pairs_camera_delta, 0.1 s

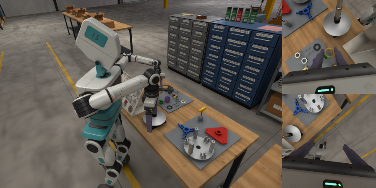R 59 139 872, 5 83 56, -26 55 -80, 128. L 163 -22 1528, 9 98 16, -99 10 -6, 43. Base. Camera 1789, -5 -83 -56

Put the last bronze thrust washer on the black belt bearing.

R: position x=+0 y=+0 z=+0 rotation rx=+0.0 ry=+0.0 rz=-0.1 | L: position x=-14 y=+1 z=-57 rotation rx=-0.5 ry=-1.1 rz=-0.1 grip=-10 | base forward=+0 left=+0 turn_left=+0.0
